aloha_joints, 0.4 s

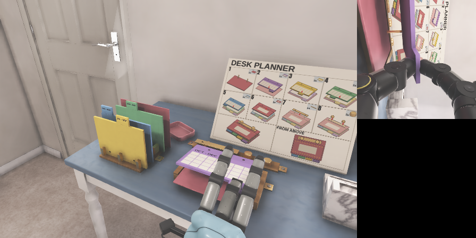R joints 86 86 35 105 -89 -58 -4, 648 -381 83, 98 19 6, -5 -8 100, 0, tips 0 -12 175, 30 94 176, 0 11 178, -30 94 176. Torso joints 562. Base. Camera 293 -522 450, 68 57 -46, 63 -77 -2
[1.509, 1.499, 0.618, 1.828, -1.556, -1.014, -0.078, 0.00, 0.000, -0.012, 0.175, 0.030, 0.094, 0.176, 0.000, 0.011, 0.178, -0.030, 0.094, 0.176, 0.562, 0.000, 0.000, 0.000]

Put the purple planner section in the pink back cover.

[1.506, 1.493, 0.621, 1.834, -1.545, -1.000, -0.079, 0.00, 0.000, 0.010, 0.164, 0.030, 0.094, 0.176, 0.000, -0.027, 0.155, -0.030, 0.094, 0.176, 0.561, 0.000, 0.000, 0.000]
